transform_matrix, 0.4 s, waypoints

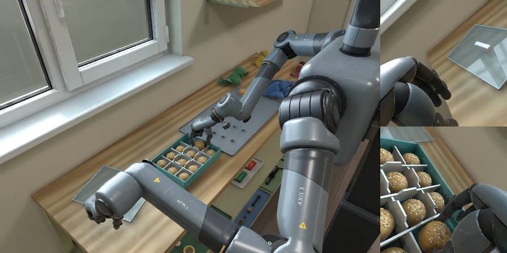R 502 24 57, 4 2 -100, 85 52 5, 24, tips 17 18 124, 26 74 125, 6 44 67, -13 41 59. L 399 540 168, 0 0 -100, -100 0 0, 29, tips 17 -24 123, 26 -70 125, 6 -70 124, -13 -40 67. Base. Camera -57 740 801, 52 -62 -59, -77 -64 -1
right matrix: -0.520 0.853 0.044 0.502 0.854 0.519 0.024 0.024 -0.002 0.050 -0.999 0.057; gripper: 0.024; thumb: 0.017 0.018 0.124; index: 0.026 0.074 0.125; middle: 0.006 0.044 0.067; ring: -0.013 0.041 0.059
left matrix: 0.000 -1.000 0.000 0.399 -1.000 0.000 0.000 0.540 0.000 0.000 -1.000 0.168; gripper: 0.029; thumb: 0.017 -0.024 0.123; index: 0.026 -0.070 0.125; middle: 0.006 -0.070 0.124; ring: -0.013 -0.040 0.067
base: 0.000 0.000 0.000

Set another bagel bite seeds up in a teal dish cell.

right matrix: -0.520 0.853 0.044 0.502 0.854 0.520 0.024 0.024 -0.002 0.050 -0.999 0.065; gripper: 0.025; middle: 0.006 0.044 0.070; ring: -0.013 0.041 0.062
left index: 0.026 -0.070 0.124; middle: 0.006 -0.069 0.124
